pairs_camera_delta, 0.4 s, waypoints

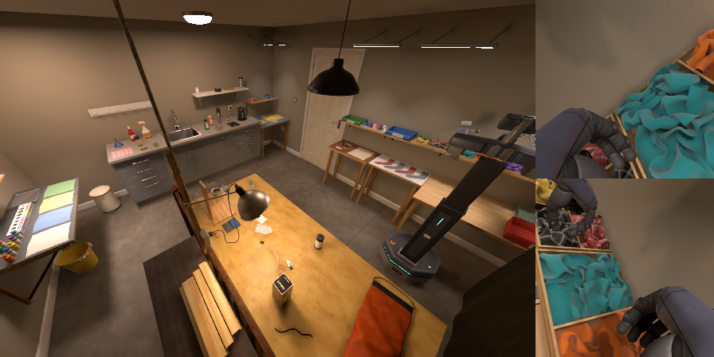R 2102 -307 1611, 1 80 60, 17 -60 78, 40, tips 15 19 124, 21 75 125, 4 74 125, -12 75 122, -27 77 109. L 1961 -375 1838, 3 79 61, -82 36 -43, 19, tips 15 -31 123, 23 -65 125, 6 -66 124, -10 -40 65, -21 -39 59. Base. Camera 1327, 0 -80 -60

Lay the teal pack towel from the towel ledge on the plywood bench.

R: position x=+0 y=+0 z=+0 grip=+1 thumb thumb_x=+0 thumb_y=+0 thumb_z=+0 index index_x=+0 index_y=+0 index_z=+0 middle middle_x=+0 middle_y=+0 middle_z=+0 ring ring_x=+0 ring_y=+0 ring_z=+0 little little_x=+0 little_y=+0 little_z=+0 | L: position x=+4 y=+54 z=+45 rotation rx=-0.7 ry=-3.9 rz=-1.2 grip=+3 thumb thumb_x=+0 thumb_y=+4 thumb_z=+2 index index_x=+0 index_y=-1 index_z=+1 middle middle_x=+0 middle_y=-1 middle_z=+1 ring ring_x=+0 ring_y=+0 ring_z=+1 little little_x=+0 little_y=+0 little_z=+0 | base forward=+0 left=+0 turn_left=+0.0
